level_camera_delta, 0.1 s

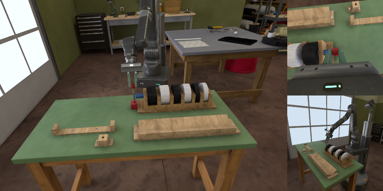R -81 432 840, 1 87 -49, -100 -1 -4, 21. Base. Camera 580, -3 51 86, 100 5 0

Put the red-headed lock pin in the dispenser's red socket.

R501505500500500501479 B500500500
